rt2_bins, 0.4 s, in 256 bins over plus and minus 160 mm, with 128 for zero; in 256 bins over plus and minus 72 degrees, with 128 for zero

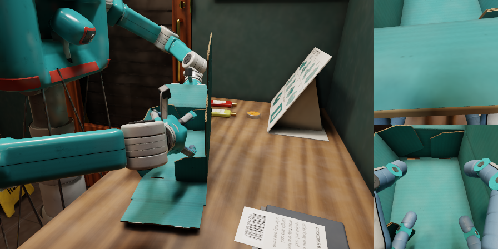R 427 -104 107, 0 96 -28, 74 -19 -64, 86, tips 0 -48 123, 48 0 123, 0 52 122, -43 0 124. L 419 103 78, 8 -75 -65, -73 -49 48, 81, tips 0 46 122, 43 0 122, 0 -48 123, -48 0 123. Base. Camera 563 -654 340, -19 92 -35, 98 20 1

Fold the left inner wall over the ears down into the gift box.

0 129 128 128 128 128 128 87 128 128 128 128 128 128 128 126 129 126 128 128 128 148 127 129 128 128 73 128 131 128 130 128 128 128 126 128 125 128 128 128 128 128
